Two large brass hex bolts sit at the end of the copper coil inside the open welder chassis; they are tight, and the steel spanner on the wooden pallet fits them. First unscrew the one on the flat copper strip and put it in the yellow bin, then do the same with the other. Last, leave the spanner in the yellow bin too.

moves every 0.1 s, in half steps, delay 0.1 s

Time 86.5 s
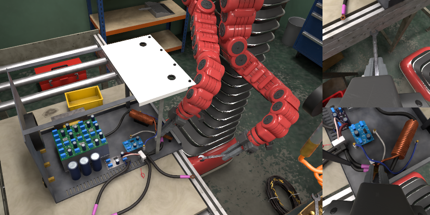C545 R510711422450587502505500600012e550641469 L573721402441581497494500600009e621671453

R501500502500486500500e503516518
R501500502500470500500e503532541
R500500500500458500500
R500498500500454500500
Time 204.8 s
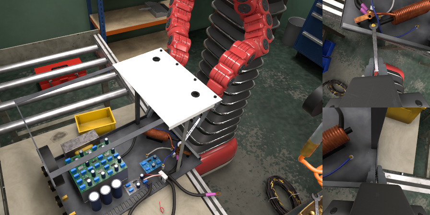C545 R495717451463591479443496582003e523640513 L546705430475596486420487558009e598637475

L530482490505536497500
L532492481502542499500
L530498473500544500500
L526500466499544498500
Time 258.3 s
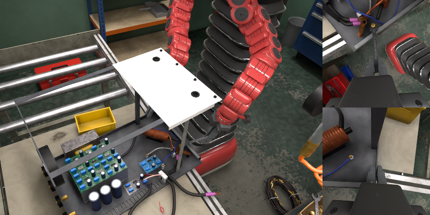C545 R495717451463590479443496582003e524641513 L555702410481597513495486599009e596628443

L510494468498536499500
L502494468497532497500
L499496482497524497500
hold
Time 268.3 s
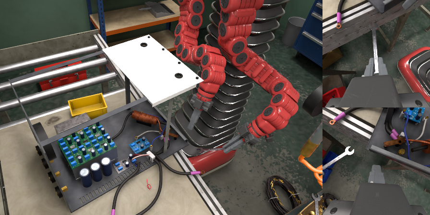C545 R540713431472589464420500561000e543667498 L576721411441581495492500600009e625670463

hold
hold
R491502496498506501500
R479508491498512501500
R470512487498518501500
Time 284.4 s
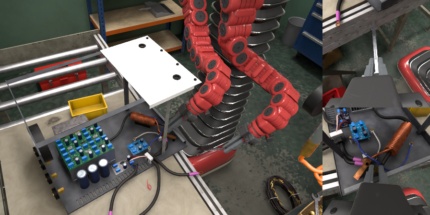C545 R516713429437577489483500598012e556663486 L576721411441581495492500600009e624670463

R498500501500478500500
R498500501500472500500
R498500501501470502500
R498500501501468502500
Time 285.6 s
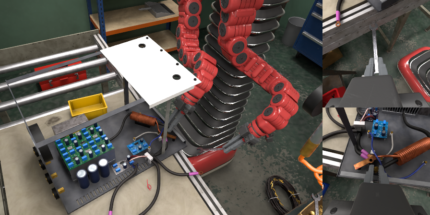C545 R516713429450577459437500578012e545676503 L576721411441581495492500600009e625670463

hold
hold
hold
hold
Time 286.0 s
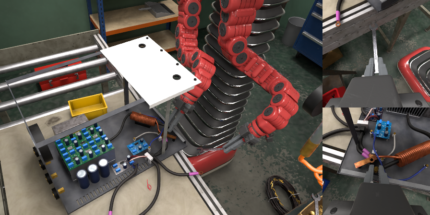C545 R516713428452577457433500574012e543676504 L576721411441581495492500600009e625670463

R499494502
R501490504
R503490505
hold
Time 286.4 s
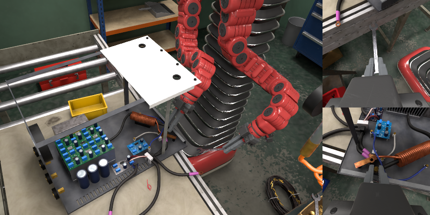C545 R516713429453577457433500574012e543676504 L576721411441581495492500600009e624670463

R503490503
hold
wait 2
R502492501498496501500
R501492502498492501500
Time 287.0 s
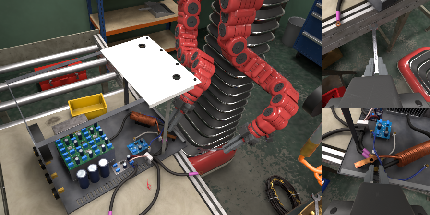C545 R516713429453577457433500574012e543676505 L576721411441581495492500600009e625670463

R501492502498482501500
R501492502498476501500
R501494502498472501500
R501494502498472501500
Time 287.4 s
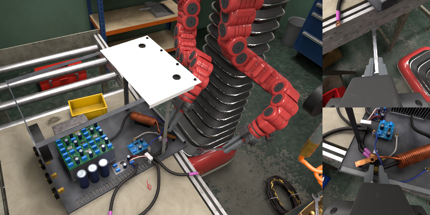C545 R516713429456577453427500568011e541677507 L576721411441581495492500600009e625670463

R501494502500474500500
R501494502500476500500e467502515
hold
hold
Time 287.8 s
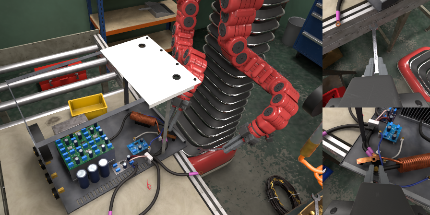C545 R516713429464577447417500556011e536679511 L576721411441581495492500600009e625670463

hold
hold
R502494501
R502492501
R504488501
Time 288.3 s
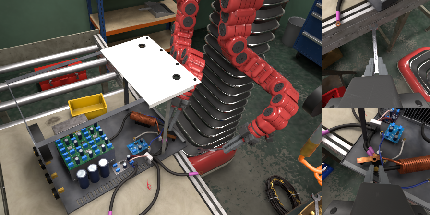C545 R516713428465577446415499553011e534678511 L576721411441581495492500600009e624670463

R507482502
R509472504
R510464506499498498500
R506466507
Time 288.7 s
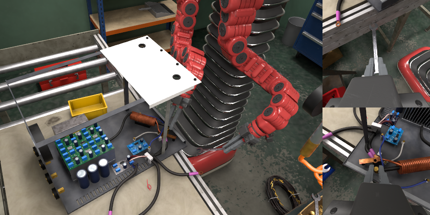C545 R517710428466576445415500553012e535678511 L576721411441581495492500600009e624670463

R502466506504500499500
R501474504
hold
hold
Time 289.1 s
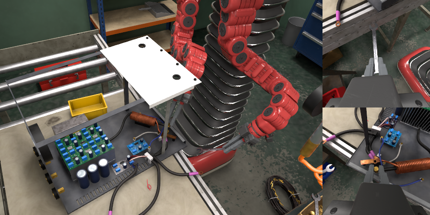C545 R518705429467578446415500553012e535675509 L576721411441581495492500600009e624670463

hold
hold
R491486519498490501500
R479474537496480501500
R463466557494472502500
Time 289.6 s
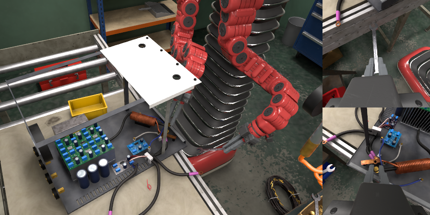C545 R518704429467577446414500552012e534675509 L576721411441581495492500600009e624670463

R454470568497466503500
R442478571499460502500
R437488573502456501500
R432492572502456499500
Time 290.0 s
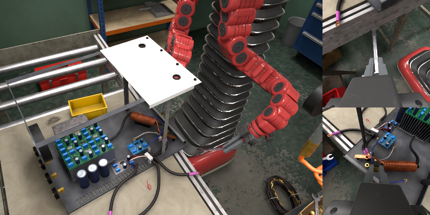C545 R510699440478575438406500534012e523676522 L576721411441581495492500600009e624670463

R430494572502456499500e417502563
R426494571502460499500e400494566
R419492571502466501500e385484572
R409486570498482501500e387476582
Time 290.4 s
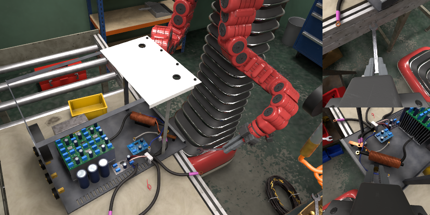C545 R498697452494576435400500508012e509677533 L576721411441581495492500600009e625670462

R398478566496500499500e399470589
R390474562494516500500e411460592
R387472557492524500500e429462583
R393480541494530500500e453472558
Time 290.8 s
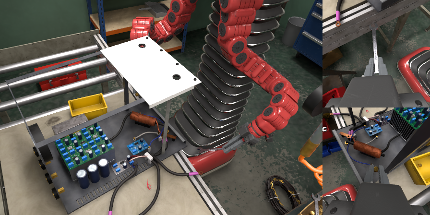C545 R480694463497575434400500504012e490671548 L576721411441581495492500600009e625670463

R402488522496534499500
R415500500498540501500
R423506483500544500500
R429510475502546499500
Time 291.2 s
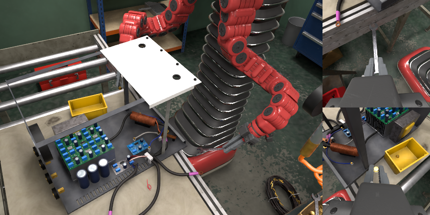C545 R462692468485573433403501524012e483668554 L576721411441581495492500600009e625670463

R429510473504546499500
R429510473504548501500
R431510473504548501500
R433510474504548501500
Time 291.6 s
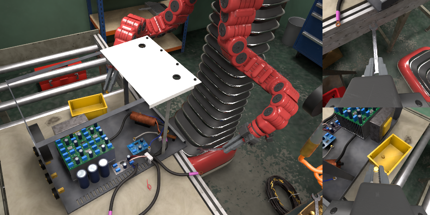C545 R449695463468575442413502549012e482666546 L576721411441581495492500600009e625670463

R435514474502546499500
R440522470502540501500
R446536469502532501500
R456554466
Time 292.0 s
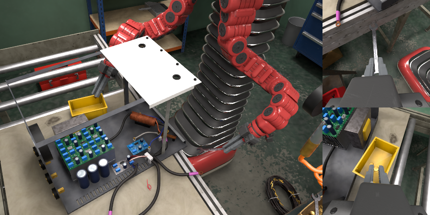C545 R436698458455576454429501571012e482665533 L576721411441581495492500600009e625670463

R464566464501510502500
R473564470
R482554478
R491538488
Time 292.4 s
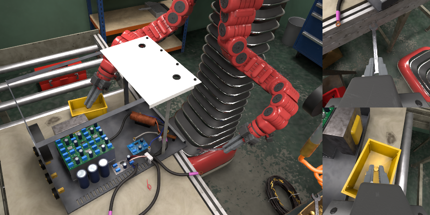C545 R428709452451577459436501577012e483668524 L576721411441581495492500600009e625670463

R498526494
hold
hold
R502500501
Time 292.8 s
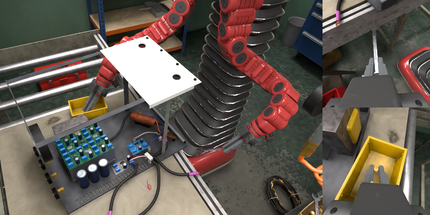C545 R427715450451576459436500577012e484670522 L576721411441581495492500600009e625670463

hold
hold
R501500502500500500510
hold
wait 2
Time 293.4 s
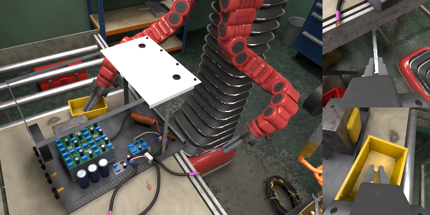C545 R427715450450576459436500577012e484670522 L576721411441581495492500600009e625670463

hold
hold
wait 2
R501494502 L501494502
R501486502e499486502 L501488502e500490500
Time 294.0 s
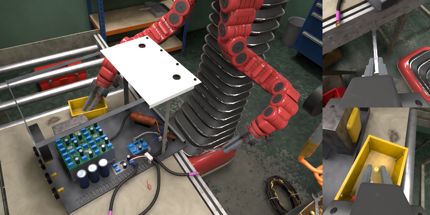C545 R427715450451577459436500577022e484670522 L576721411441581495492500600009e625670463

R501474502e499474502 L501476502e500478500
R501462504e499460502 L501462502e500464500
R501450504e498454501 L501450502e499454498
R502440501e498448499 L501440502e501448498
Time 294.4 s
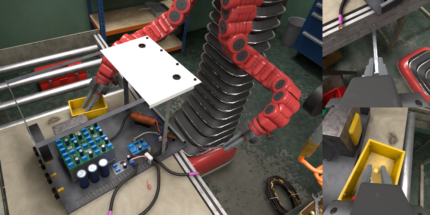C545 R427710450451577459436500577022e484666522 L576716411441581495492500600009e625667463

R501440502e498448499 L501438504e501448498
R501444502e498448499 L501442504e499450498
R501448502e500450500 L501448502e499452498
R501452502e500452500 L501452502e499454498
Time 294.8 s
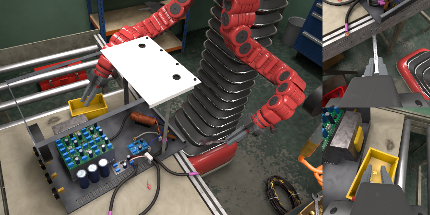C545 R427700450451577459436500577022e484657522 L576706411441581495492500600009e625657462

R501450502e500452500 L501450502e499454498
R501452502e500454500 L501450504e500454500
R501452502e500454500 L501450504e500454500
R501454504e500456500 L501452504e500456500
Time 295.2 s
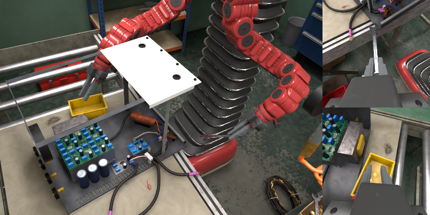C545 R427692450451576459436500577022e484648522 L576698411441581495492500600009e625649462

R501452504e500456500 L501454502e499456498
R501454502e500456500 L501454502e498456499
R501452502e499454498 L501452502e499454498
R501452502e500454500 L501452502e499454498
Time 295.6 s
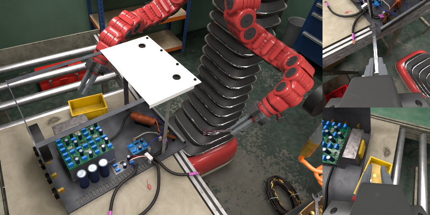C545 R427684450451577459436500577022e484641522 L576690411441581495492500600009e625641462

R501452504e500454500 L501452502e499454498
R501452504e500454500 L501452502e498454499
R501450504e500450500 L501448502e498452499
R501448502e499448498 L501446504e498450501
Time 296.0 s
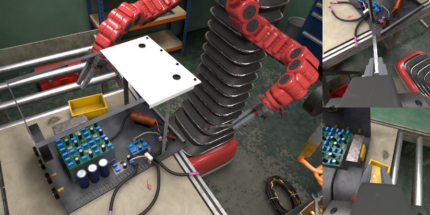C545 R427676450451577459436500577022e484632522 L576682411441581495492500600009e625632462

R501448502e499448498 L503446503e500450500
R501452502e499452498 L501452504e498452501
R501460504e502456499 L501460502e496456499
R501472504e502470499 L501472502e496470499
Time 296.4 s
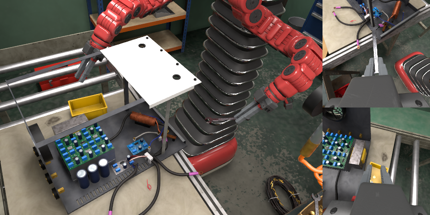C545 R427667450451577459436500577022e484623522 L576673411441581495492500600009e625624463

hold
hold
hold
R500514523501498498504
R500534546505498495500
